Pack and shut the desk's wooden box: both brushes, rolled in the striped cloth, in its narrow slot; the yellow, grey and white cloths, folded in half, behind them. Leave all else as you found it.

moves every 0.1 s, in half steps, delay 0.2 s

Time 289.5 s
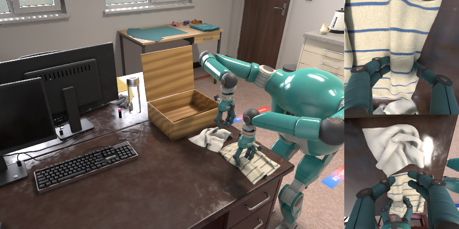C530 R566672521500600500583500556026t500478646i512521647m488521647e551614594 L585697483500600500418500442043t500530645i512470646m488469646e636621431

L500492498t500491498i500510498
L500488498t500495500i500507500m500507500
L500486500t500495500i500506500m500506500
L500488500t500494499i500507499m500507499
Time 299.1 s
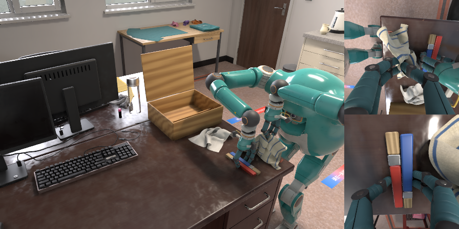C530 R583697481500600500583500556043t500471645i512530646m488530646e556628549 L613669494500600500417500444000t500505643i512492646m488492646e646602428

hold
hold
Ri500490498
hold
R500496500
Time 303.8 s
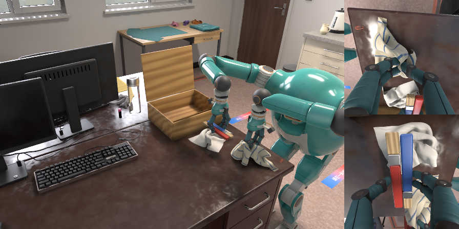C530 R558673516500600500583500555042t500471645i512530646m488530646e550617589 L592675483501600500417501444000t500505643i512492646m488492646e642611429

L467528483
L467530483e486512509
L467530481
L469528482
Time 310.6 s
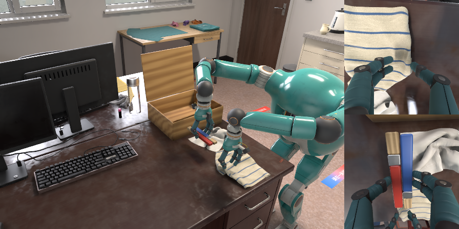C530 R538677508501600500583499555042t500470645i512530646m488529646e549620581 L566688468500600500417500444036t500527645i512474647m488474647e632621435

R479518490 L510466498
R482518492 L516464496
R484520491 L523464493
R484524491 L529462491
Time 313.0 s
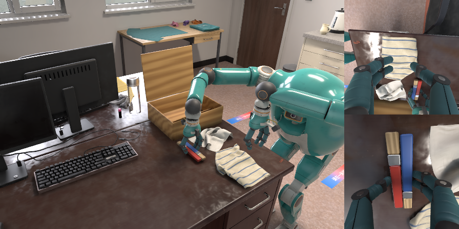C530 R526695503500600500583500555042t500470645i512530646m488529646e548631574 L586658462500600500417500444036t500527645i512474647m488474647e650605424

R500506500
R500506500
R500506500
hold
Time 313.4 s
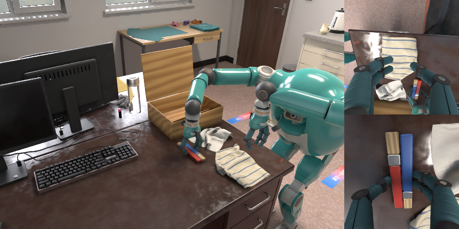C530 R526697503500600500583500555042t500470645i512530646m488529646e548632573 L586658462500600500417500444036t500527645i512474647m488474647e650605424

R500500500
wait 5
Rt500512497
Rt500506499i500495499m500495499
Rt500499500i500501500m500501500
Rt500498500i500502500m500502500
Rt500497500i500503500m500503500
Rt500497500i500504500m500504500
Rt500495500i500505500m500504500
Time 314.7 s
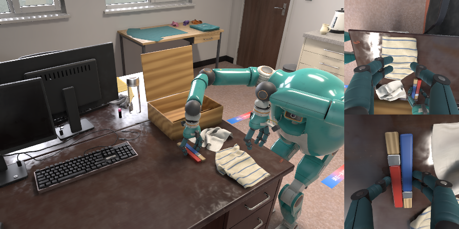C530 R526697503500600500583500555046t500468645i512531646m488531646e548632573 L586658462500600500417500444036t500527645i512474647m488474647e650605424

hold
hold
hold
hold
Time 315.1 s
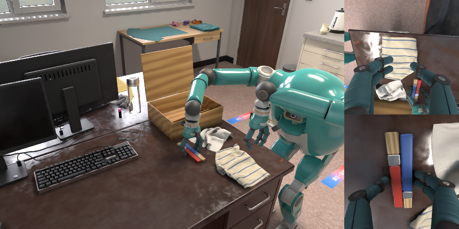C530 R526697503500600500583500555055t500463645i512536646m488535646e548632573 L586658462500600500417500444036t500527645i512474647m488474647e650605424

hold
R500492500
R500482500
R502468500
R504460499i500499500
R504454499
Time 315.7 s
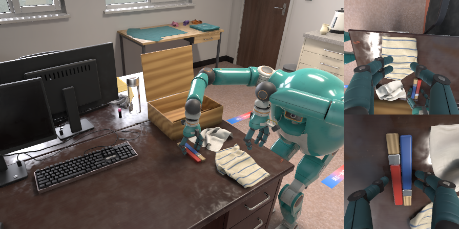C530 R526694503500600500583500555056t500463645i512536646m488535646e548631573 L586658462500600500417500444036t500527645i512474647m488474647e650605424

R506450499i500500501
R510450500t500504500i500497500m500497500
R515454501t500503500
R521456501t500504499i500497499
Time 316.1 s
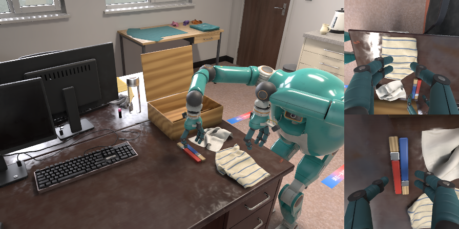C530 R527684503500600500583500555056t500463645i512536647m488535646e549627574 L586658462500600500417500444036t500527645i512474647m488474647e650605424

R527456502t500503500i500497500m500497500e503472505 Le500500500
R533458503t500503500i500498500m500498500
R540460503t500507499i500495499m500495499
R546462504t500501500i500499500m500499500
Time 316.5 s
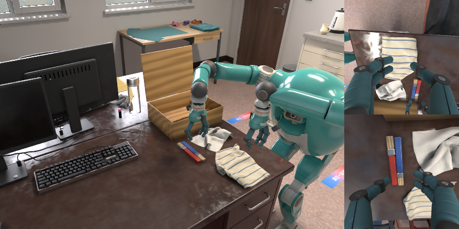C530 R532674503500600500583500555048t500467645i512532646m488532646e549622575 L586658462500600500417500444036t500527645i512474647m488474647e650605424

R550464505t500504500i500496500m500496500
R555466506t500500501i500498501m500498501
R559468505t500503500i500498500m500498500
R557474506t500501500i500498500m500498500
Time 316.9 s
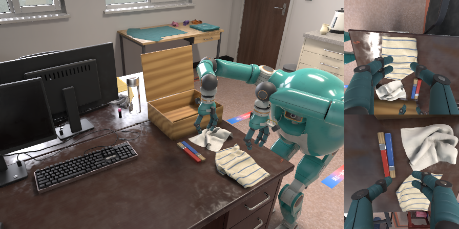C530 R543666505500600500583500555040t500472645i512529646m488529646e550617577 L586658462501600500417500444036t500527645i512474647m488474647e650605424

R550480505t500504499i500497499m500497499e505480503
R538486504t500500501i500498500m500498500
R525492502t500504500i500497500m500497500
R515496501t500499501i500500501m500500501
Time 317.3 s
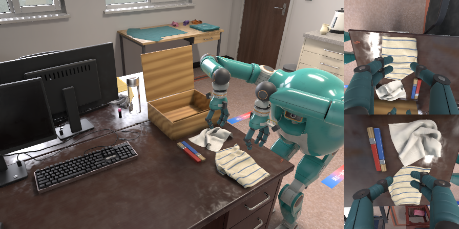C530 R555661506500600500583500555035t500474645i512526646m488526646e551614579 L586658462500600500417500444036t500527645i512474647m488474647e650605424

Rt500499500
R500500500
hold
R500502500
R501506494 L499506496
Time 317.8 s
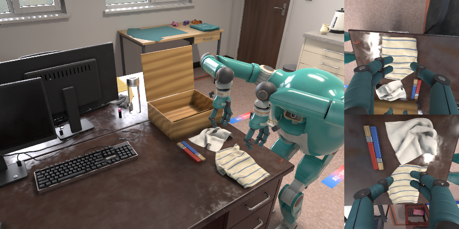C530 R557660506500600500583500555036t500473646i512526647m488526647e551612579 L586658462500600500417500444036t500527645i512474647m488474647e650605424

R501512487i500499500 L496514493t500499500i500501500m500501500
R503520479 L495524487
R506526472t500501500m500499500 L493530485
R507534468500500502500 L492536481
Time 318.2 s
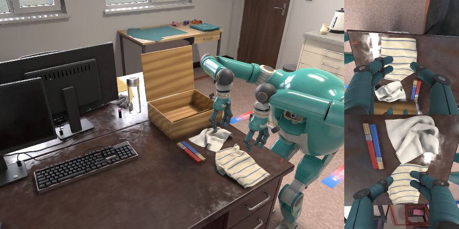C530 R557662504500600500583500555036t500473646i512526647m488526647e551613577 L586660461500600500417500444036t500527645i512474647m488474647e650606424

R507540466i500499500 L491544479
R507542468m500499500 L492548481t500496499i500503499m500503499
R505542470t500501500 L490548484t500499500i500501500m500501500
R506544472i500499500m500499500 L493546485t500495499i500504499m500504499
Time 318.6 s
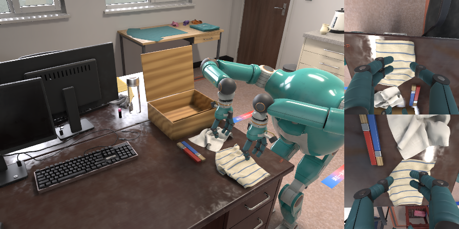C530 R559669497500600501583500555034t500474646i512525647m488525647e551617571 L584669457501600500417501444035t500526645i512475647m488475647e650610422

R507546476e501518479 L493548487t500501500i500499500m500499500
R506546480t500501500i500499500m500499500e500516482 L494548491t500497500i500503500m500503500
R505546485e502518483 L494550493t500501501i500499501m500500501
R505546487 L497550495
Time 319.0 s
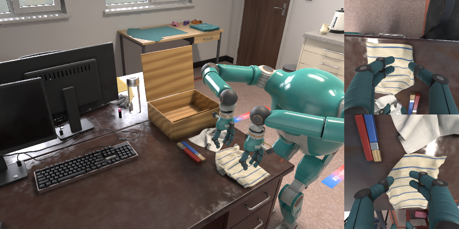C530 R560679491500600500583500555032t500475646i512524647m488524647e551621565 L582680454501600500417501444030t500523645i512477646m488477646e649615421

R506546488 L497548497i500499500m500499500
R505542493 L498544498t500501500
R502538498 L498538500
R502528498 L500530500
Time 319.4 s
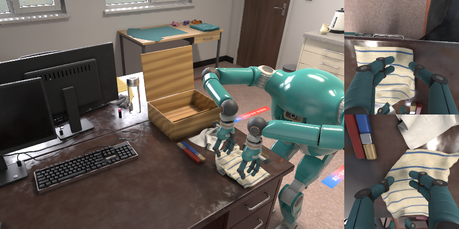C530 R561690488500600501583500555031t500476645i512524647m488524647e551626561 L582690453501600500417501444030t500524646i512477647m488477647e648621421

R502520500 L500520500
L500510500
R500502500
hold
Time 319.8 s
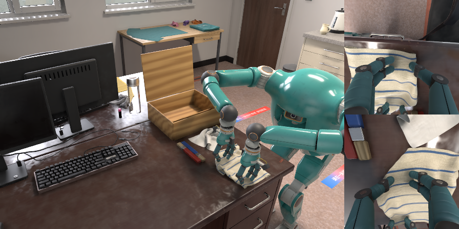C530 R562695488500600500583500555031t500476645i512524647m488524647e551630560 L581696453501600500417501444031t500524645i512477646m488477646e647624420

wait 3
R500502500
R500504500 L500504498
R500506500 L500506498
R500508500 L500508500
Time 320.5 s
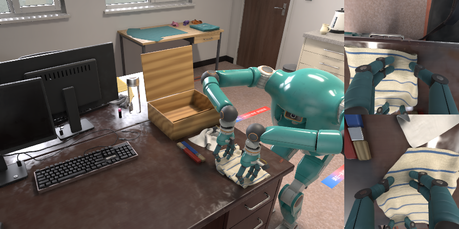C530 R562695488500600500583500555031t500476645i512524647m488524647e551630560 L581696453500600500417500444031t500524645i512477646m488477646e647624420

R500508500 L500506502
R500508500 L500506500
R500506500 L500506500
R500508500 L500506500
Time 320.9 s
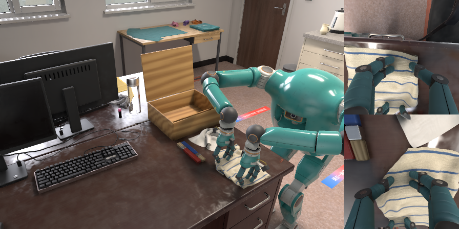C530 R562697488500600500583500555031t500476645i512524647m488524647e551631560 L581698453500600500417500444030t500524645i512477646m488477646e647625420

hold
Lm500499501
L500508500i500499501
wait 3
Rt500505500i500495500m500496500 Lt500495500i500504500m500504500
L498506500
R498506500t500505500m500496500 Lt500495500i500504500m500504500
Rt500505500i500496500m500496500 Lt500495500i500504500m500504500
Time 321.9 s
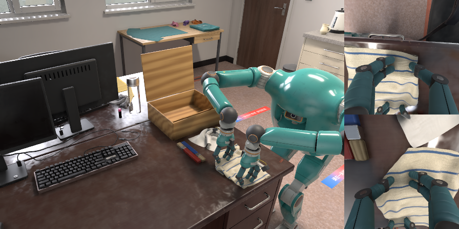C530 R562697488500600500583500555029t500477646i512522646m488523646e551631560 L582698453501600500417501444029t500524645i512478646m488478646e647625420

Rt500505500i500496500m500496500 Lt500495500i500504500m500504500
Rt500505500i500496500m500496500 Lt500495500i500504500m500504500
R500508502t500505500i500496501m500496501 Lt500495500i500504500m500504500
Rt500505500i500496501m500496501 Lt500495500i500504500m500504500
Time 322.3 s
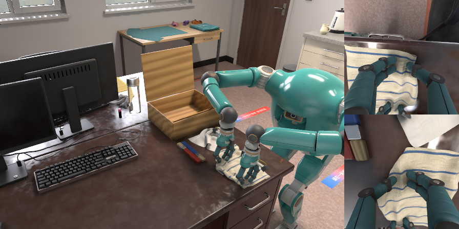C530 R562697488499600500583500555019t500482646i512517646m488518646e551631560 L581698453500600500417500444018t500518645i512483646m488482646e647625420

Rt500506500i500495500m500496500 Lt500495500i500504500m500504500
R498508500t500506500i500495500m500495500 Lt500495500i500504500m500504500
Rt500506500i500495500m500495500 Lt500495500i500504500m500504500
Rt500506500i500495500m500495500 L502508500t500495500i500504500m500504500
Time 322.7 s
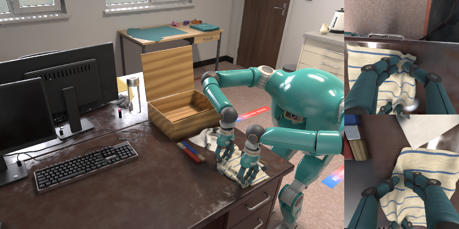C530 R562697488499600500583500555008t500487646i512512647m488513647e551631561 L581698453500600500417500444009t500512645i512487646m488486646e647625420

Rt500506499i500495500m500495500 L502508500t500495500i500504500m500505500
Rt500507499i500494500m500495500 Lt500499500i500504500m500505500
R502508502t500503499i500493500m500494500 Li500505500m500506500
Ri500495499m500495499 L500506498i500506500m500504500
